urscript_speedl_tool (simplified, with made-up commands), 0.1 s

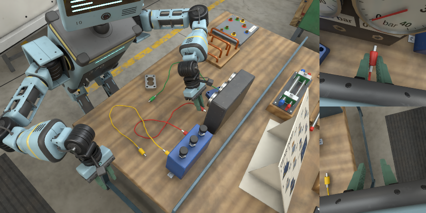R -131 804 284, 32 91 -27, -63 0 -77, 34. L 249 869 677, 40 85 -34, -64 -1 -76, 16. Base. Camera 928, 5 79 61, 100 -6 0

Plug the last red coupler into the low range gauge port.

right: speedl(in_tool([0.000, 0.000, 0.000, 0.00, 0.00, 0.00]), a=5)
right: rq_move(176)
left: speedl(in_tool([0.040, 0.006, 0.026, 0.00, 0.00, 0.00]), a=5)
left: rq_move(255)
set_base([0.000, 0.000, 0.00])
